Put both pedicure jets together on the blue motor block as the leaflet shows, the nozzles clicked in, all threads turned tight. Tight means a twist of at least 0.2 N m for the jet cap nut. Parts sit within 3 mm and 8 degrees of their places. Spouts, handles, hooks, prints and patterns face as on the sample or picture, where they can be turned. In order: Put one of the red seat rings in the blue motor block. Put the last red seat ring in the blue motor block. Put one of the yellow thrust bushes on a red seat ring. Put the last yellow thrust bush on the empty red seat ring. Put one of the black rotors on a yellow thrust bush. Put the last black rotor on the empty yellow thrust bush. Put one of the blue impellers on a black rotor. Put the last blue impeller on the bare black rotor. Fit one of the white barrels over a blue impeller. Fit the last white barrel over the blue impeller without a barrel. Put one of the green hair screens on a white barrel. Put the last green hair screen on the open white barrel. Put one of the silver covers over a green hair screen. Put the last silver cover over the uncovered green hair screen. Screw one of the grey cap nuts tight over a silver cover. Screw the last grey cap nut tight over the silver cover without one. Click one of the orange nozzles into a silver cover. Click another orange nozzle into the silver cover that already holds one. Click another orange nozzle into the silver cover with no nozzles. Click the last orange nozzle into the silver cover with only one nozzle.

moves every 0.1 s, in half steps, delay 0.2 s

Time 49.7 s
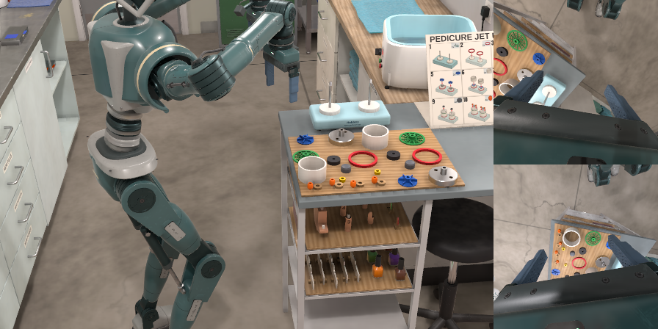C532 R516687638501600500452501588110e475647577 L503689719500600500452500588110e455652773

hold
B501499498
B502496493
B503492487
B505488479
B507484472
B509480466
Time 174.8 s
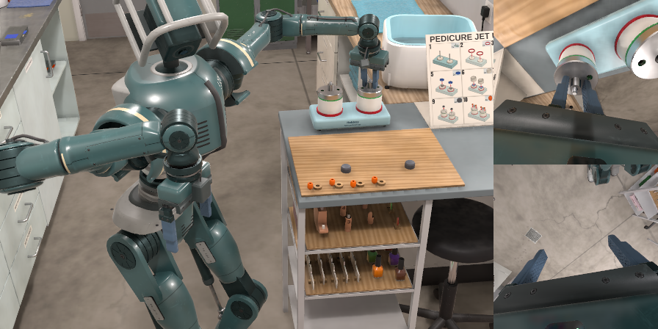C532 R467687490500600499545501589110e393648489 L589726727511598518413500550024e509673726

L494450478498498501500
L480458442497498502500
L472478412495496503514
L467496401493496504500
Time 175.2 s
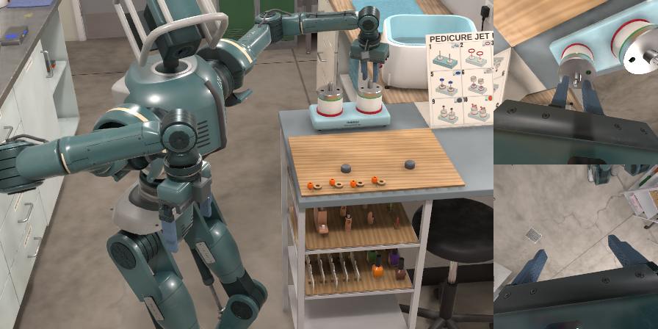C532 R467687490500600499545501589110e393648489 L588718723510598517413501549024e509674726

L466512399493496504500
L466520399493496504500
L466522399493496504500
L468522398493496504500
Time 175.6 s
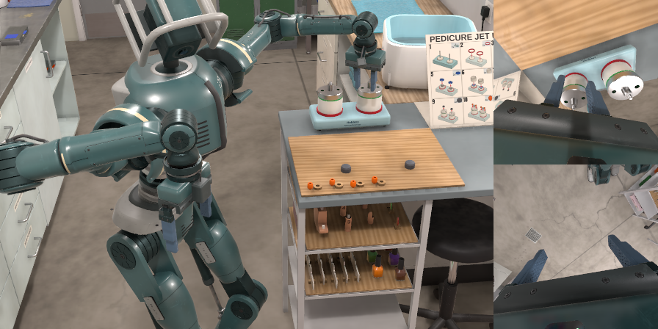C532 R467687490500600499545501589110e393648489 L580719700507599513411500546038e509674725

L468522398491496505500
L466522399491496505500
L467522401493496504500
L467524401492498502500
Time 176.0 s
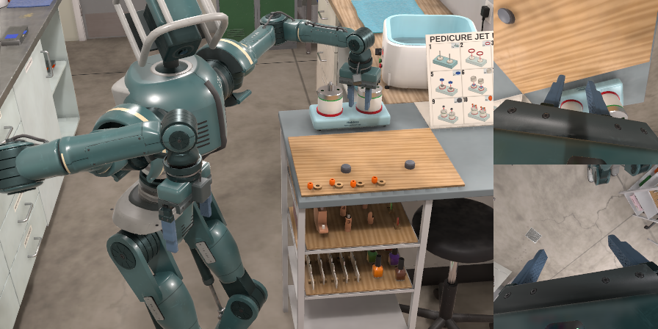C532 R467687490500600499545501589110e393648489 L573723678504600508410500544038e515675723

L468530402492498502500
L467540405493496504500
L472556416493496504500
L478574434492496502500e533514477
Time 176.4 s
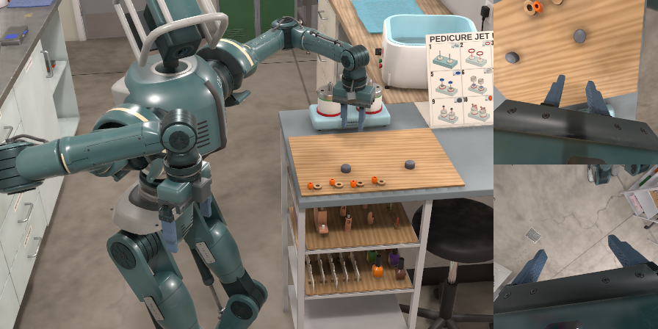C532 R467687490500600499545501589110e393648489 L566730657502600504409500542038e524678718

L485574457494496501500
L493562476
L498540492498500501500
L500518500498500501500
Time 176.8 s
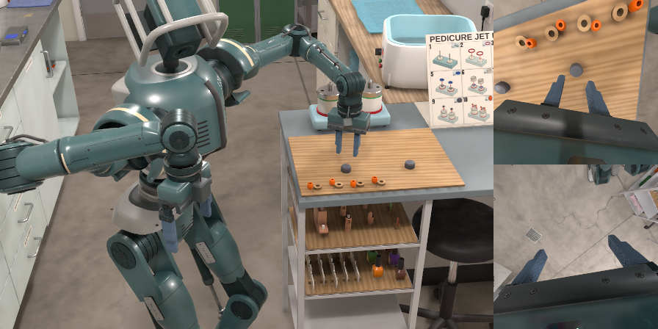C532 R467687490500600499545501589110e393648489 L562745647500600500408500539038e529681713

hold
hold
L500498500
hold
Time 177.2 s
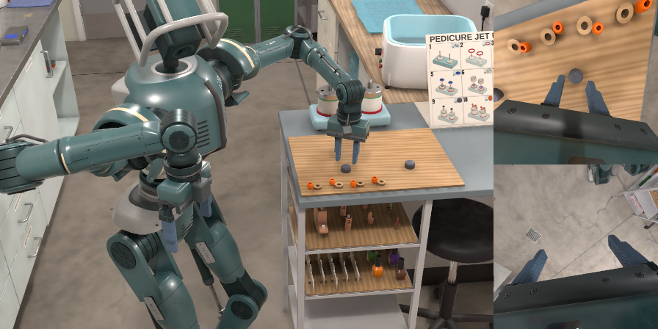C532 R467687490500600499545501589110e393648489 L562747647500600500408500539038e529682713

hold
L500498500
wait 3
L500518500
L500536500
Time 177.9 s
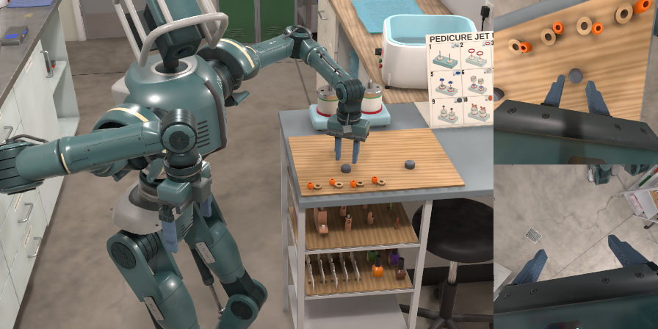C532 R467687490500600499545501589110e393648489 L562746647500600500408500539038e529682713

L500538500
L500530500
hold
L499504498
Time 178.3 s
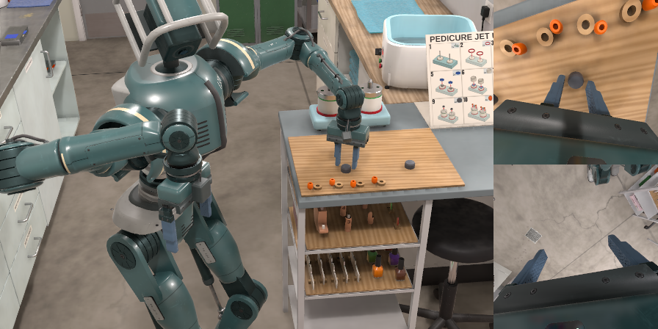C532 R467687490500600499545501589110e393648489 L562753647500600500408500539038e530683713

L500500500
L500500500500500500481
hold
hold
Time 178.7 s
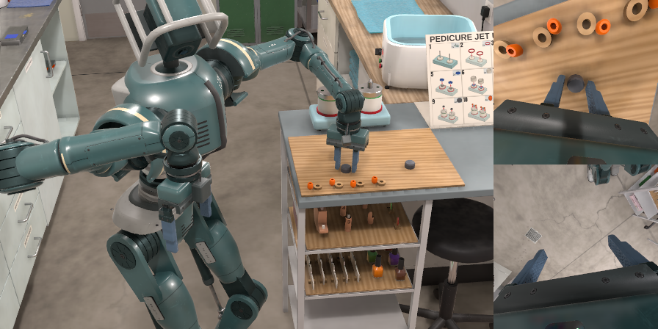C532 R467687490500600499545501589110e393648489 L562754647500600500408500539035e530684713

hold
hold
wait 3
L500482500
L499462503500498500500
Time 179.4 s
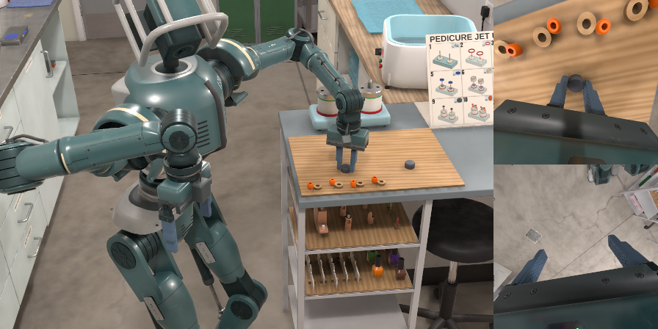C532 R467687490500600499545501589110e393648489 L562754647500600500408500539028e530684713

L499438510500486500500
L498424520500472500500
L499418536500466500500
L498424550500464500500
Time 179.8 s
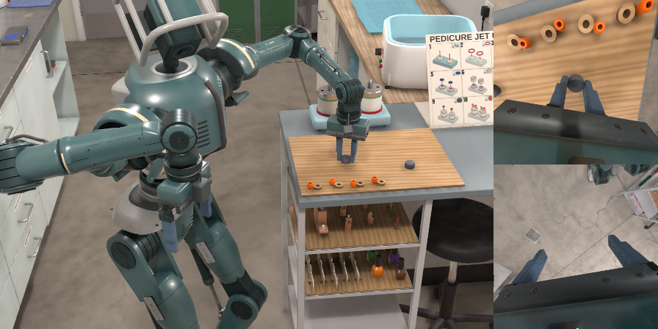C532 R467687490500600499545501589110e393648489 L562742649500600499405500530028e527681715

L495434564500464500500
L494444574501464502500
L494456581501464502500
L494466586500464500500
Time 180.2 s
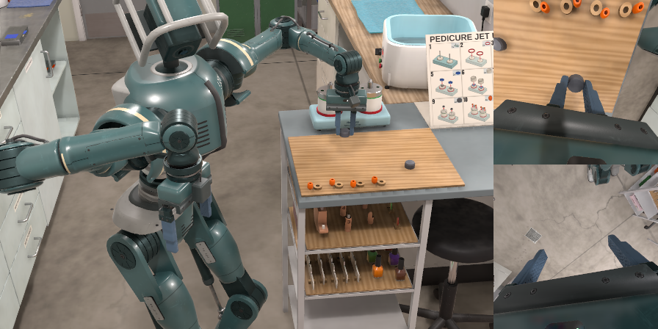C532 R467687490500600499545501589110e393648489 L561728662500600499400500504028e516676722

L493472589502464499500e432492528
L493472591503464501500
L493474589501466502500
L493474591500464500500
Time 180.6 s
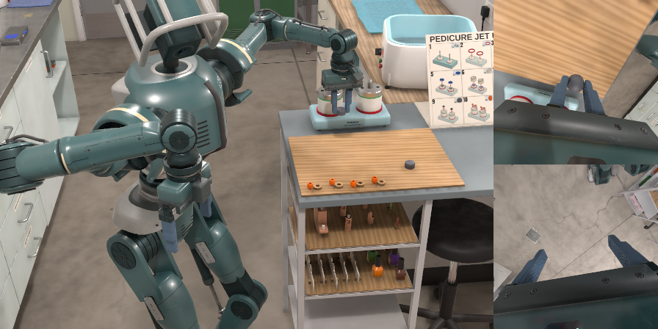C532 R467687490500600499545501589110e393648489 L560721681500600500403500477028e502673728

L495474590502464499500
L495472590502464499500
L493474589500466500500
L493476589500466500500
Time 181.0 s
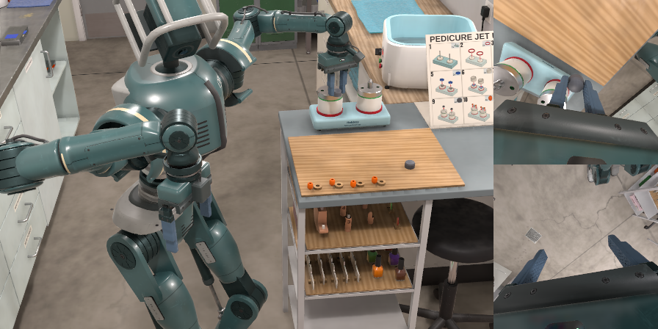C532 R467687490500600499545501589110e393648489 L558715700500600500412500452028e491671731

L493478589501466502500e473498502
L494484581503468501500e482502502
L496494561502480499500
L497504537502492499500
